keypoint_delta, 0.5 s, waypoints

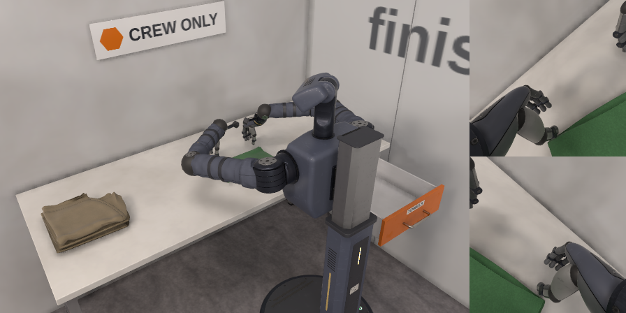R 34 1021 1862, 0 100 0, -59 0 81, 39, tips 15 20 124, 21 74 125, 4 74 126, -13 75 122, -28 77 109. L -149 1020 1735, 0 100 0, 55 0 -83, 38, tips 15 -20 125, 21 -74 126, 4 -74 125, -13 -74 122, -28 -76 109. Base. Camera 1877, -2 51 86, 100 4 0

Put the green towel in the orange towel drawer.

R507468489496504506486495520t500496500i500504500m500504500r500504500l501504500 L508468489496505505486496520t500505500i500495500m500495500r500495500l500495500 B500500500
